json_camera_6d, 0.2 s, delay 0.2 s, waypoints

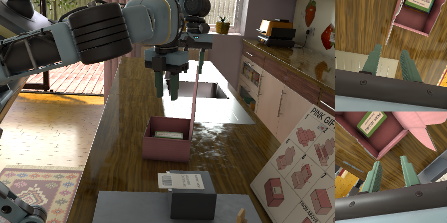R -1 -47 1004, 2 92 38, 84 20 -51, 36. L 83 -138 1222, -6 99 15, -100 -6 -4, 36. Base. Camera 1270, 7 -95 -32
{"right": {"position": [-0.001, -0.047, 1.004], "rotation": [0.548, -0.332, 0.768, 0.836, 0.196, -0.512], "gripper": 0.036}, "left": {"position": [0.083, -0.138, 1.222], "rotation": [0.036, 0.153, -0.988, -0.997, -0.055, -0.045], "gripper": 0.036}, "base": [0.000, 0.000, 0.000]}

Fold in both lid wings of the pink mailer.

{"right": {"position": [0.035, -0.049, 0.971], "rotation": [0.263, -0.431, 0.863, 0.963, 0.071, -0.259], "gripper": 0.036}, "left": {"position": [0.085, -0.133, 1.217], "rotation": [-0.019, 0.149, -0.989, -1.000, -0.017, 0.017], "gripper": 0.035}, "base": [0.000, -0.001, 0.000]}
